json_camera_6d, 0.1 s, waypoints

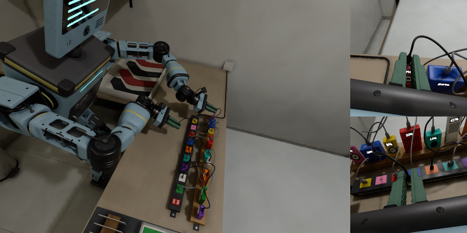R 14 47 827, 83 51 24, -24 70 -67, 9. L 226 -37 941, 87 43 26, -26 83 -49, 9. Base. Camera 767, 9 -67 -73
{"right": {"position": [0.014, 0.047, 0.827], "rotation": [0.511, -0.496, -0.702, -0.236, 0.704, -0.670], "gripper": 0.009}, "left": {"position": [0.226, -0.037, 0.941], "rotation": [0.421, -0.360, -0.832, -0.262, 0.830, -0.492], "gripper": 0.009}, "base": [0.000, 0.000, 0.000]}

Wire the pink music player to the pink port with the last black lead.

{"right": {"position": [0.015, 0.047, 0.828], "rotation": [0.515, -0.502, -0.695, -0.228, 0.701, -0.675], "gripper": 0.000}, "left": {"position": [0.215, -0.029, 0.936], "rotation": [0.351, -0.361, -0.864, -0.251, 0.852, -0.459], "gripper": 0.000}, "base": [0.000, 0.000, 0.000]}
